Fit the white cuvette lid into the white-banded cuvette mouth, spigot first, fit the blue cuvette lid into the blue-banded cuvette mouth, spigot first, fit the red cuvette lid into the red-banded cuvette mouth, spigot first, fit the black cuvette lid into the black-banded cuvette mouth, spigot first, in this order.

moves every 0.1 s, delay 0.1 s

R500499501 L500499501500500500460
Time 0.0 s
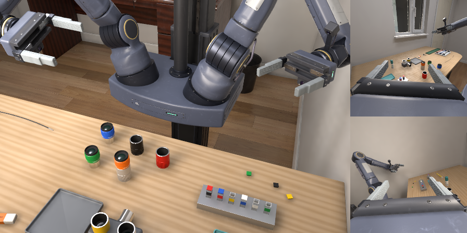C539 R443578407596507472471523407110e408546493 L559599402414507449450511586110e579543482

L497505496503500498460
L493514489509500495460
R500500501 L488525477514503487500
L484533466516507478500
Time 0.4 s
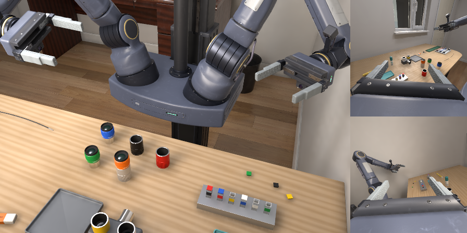C539 R443578407596507472471523407110e408546493 L557603399415515450451506587103e577541479

L482536459513511470460
L483533460508513466460
L486529464503514464460
L488526467500515464460
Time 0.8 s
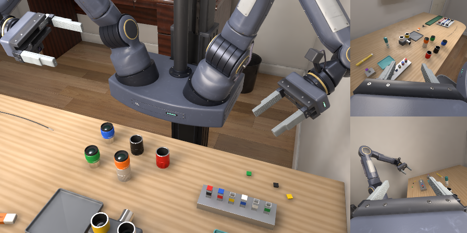C539 R443578406596507472471523407110e408546493 L550617383424557470469508595070e567538459

L490524471498515464460
L491523473498516463461
L493522477498515464500e462500479
L493522480498514464500e452501479
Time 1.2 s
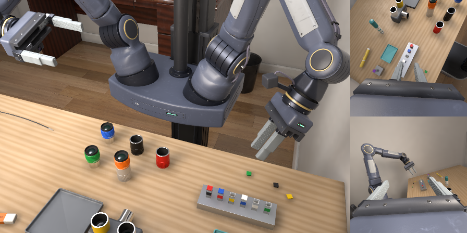C539 R443578407596507472471523407110e408546493 L546627370457589483498517598030e557538449

L493522484499513463500
L494522486500511462500
L496522489500509464500
L497519492500507469500
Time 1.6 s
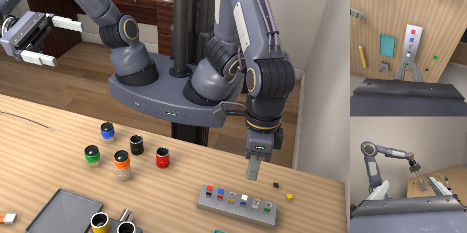C539 R443578407596507472471523407110e408546493 L544637363505599487523511597017e534540439

L499514496501505476500
L499510498501502483500
L500506500501501490500
L500503500
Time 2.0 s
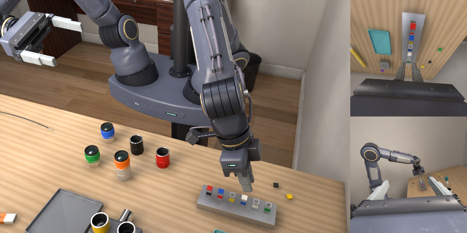C539 R442578407596507472471523407110e408546493 L543642361535593488531501595017e512547435

L501500501500500499500
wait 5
L501499501
hold
hold
L501501501
L503509501
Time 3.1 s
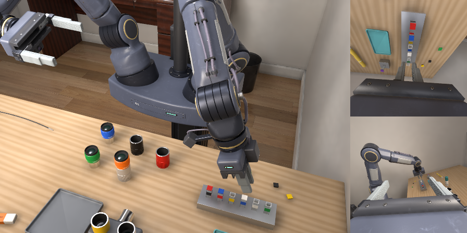C539 R442578407596507472471523407110e408546493 L543643361537592488531500595017e510548435

L505518501
L504520501
L502516501
L501511501
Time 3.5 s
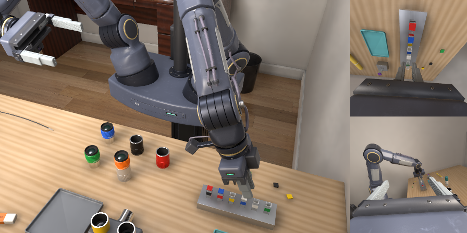C539 R442578407596507472471523407110e408546493 L544649361537592488531500595017e509550432

L501508501
hold
hold
L500499501
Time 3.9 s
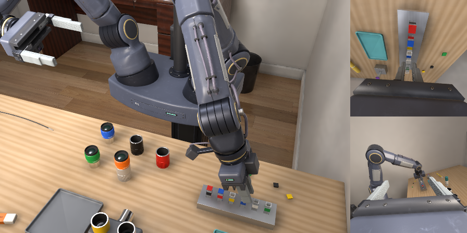C539 R442578407596507472471523407110e408546493 L545652361537592488531500595017e508552430

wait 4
L500499500500500500497
hold
hold
hold
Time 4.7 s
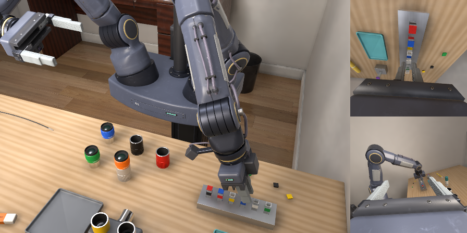C539 R442578407596507472471523407110e408546493 L544652361537592488531500595017e508552430

L501500501500500500497
hold
L501500501500500500497
hold
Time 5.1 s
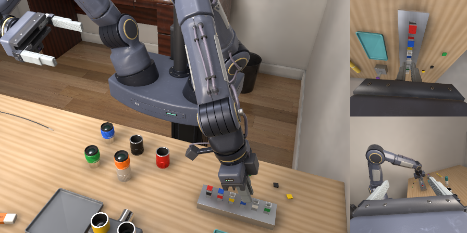C539 R442578407596507472471523407110e408546493 L544652361537592488531500595012e508552430

hold
hold
L500500500
hold
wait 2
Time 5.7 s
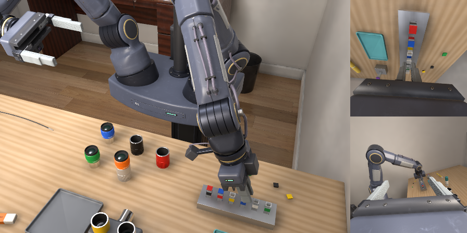C539 R442578407596507472471523407110e408546493 L544652361537592488531500595012e508552430

hold
L501500501
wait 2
L501498501500500500497
L501495501500500500497
L500491501499500500497
L502490500499500500497
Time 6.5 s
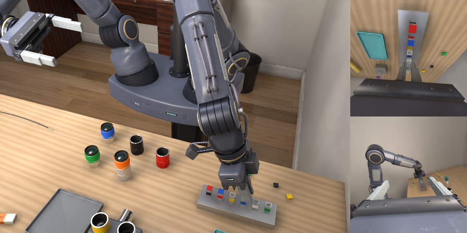C539 R442578407596507472471523407110e408546493 L545651361537592488531500595012e508552430

L509492498500500500497
L517496495500500500497
L518501495500500500497
L513505496500500500497
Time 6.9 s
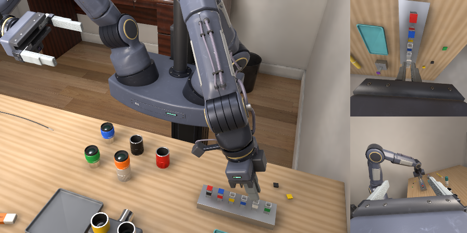C539 R442578407596507472471523407110e408546493 L549649360537592488531500595012e510550430

L507504498500500500497
L502501500500500500497
L500499501500500500497
L500499501500500500497
L500500501500500500497
L500500501500500500497
L501500501500500500497
L501499501500500500497
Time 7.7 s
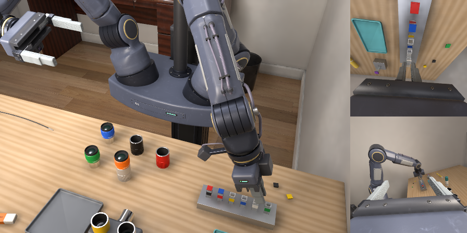C539 R442578407596507472471523407110e408546493 L551650359537592488531500595012e512551428

L501499501500500500497
L500500500499500500497
L500502500499500500497
L500502501500500500505
L500502501
hold
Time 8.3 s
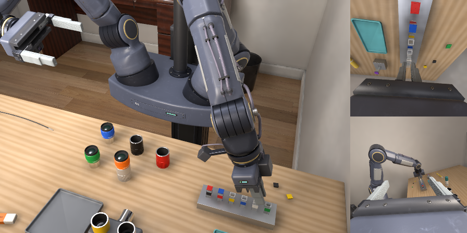C539 R442578407596507472471523407110e408546493 L551651359537592488531500595012e512552428

L501501500
hold
L500500501
hold
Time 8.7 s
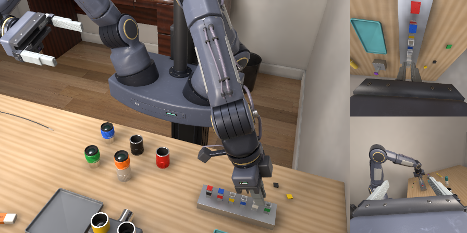C539 R442578407596507472471523407110e408546493 L551652359537592488531500595012e512552427

hold
L501501501
L501503501
hold
